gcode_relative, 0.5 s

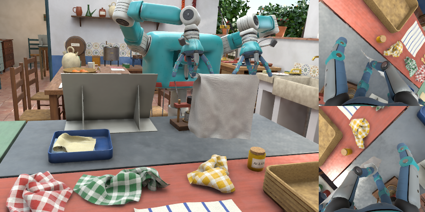R 574 -194 304, 30 0 -95, -95 6 -30, 0, tips 0 -2 121, 75 0 122, 0 6 125, -75 0 122. L 600 52 307, 43 -6 -90, 89 -10 44, 0, tips 0 3 122, 75 0 122, 0 -5 127, -81 0 120. Base. Camera 1489 -644 452, -91 32 -26, 32 95 4

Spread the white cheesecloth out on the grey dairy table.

T1 G91 G1 X9.1 Y-0.6 Z-2.6 A-1.0 B-1.6 C1.7 S0.0
T2 G91 G1 X9.4 Y-0.7 Z-0.8 A-0.4 B-1.7 C-0.2 S0.0
